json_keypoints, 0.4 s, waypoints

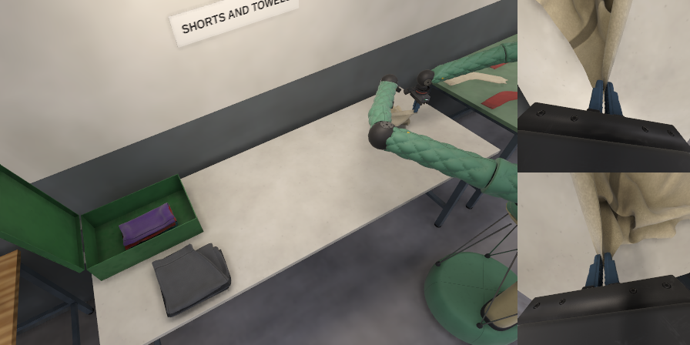R 859 -69 124, 0 1 -100, 97 -24 0, 6. L 910 142 151, 0 0 -100, -97 24 0, 6. Base. Camera -95 1289 1317, 63 -22 -75, -44 -89 -11
{"right": {"points": [858.9, -70.6, 243.5, 846.5, -66.3, 123.5, 871.3, -72.4, 123.5]}, "left": {"points": [909.9, 141.5, 271.0, 897.7, 144.7, 151.0, 922.7, 138.4, 151.0]}, "base": [0.0, 0.0, 0.000]}

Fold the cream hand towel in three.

{"right": {"points": [867.2, -78.1, 304.9, 854.0, -75.3, 184.9, 880.6, -79.9, 184.9]}, "left": {"points": [905.0, 138.9, 321.5, 891.7, 141.9, 201.5, 918.6, 137.2, 201.5]}, "base": [-0.3, 0.0, 0.000]}
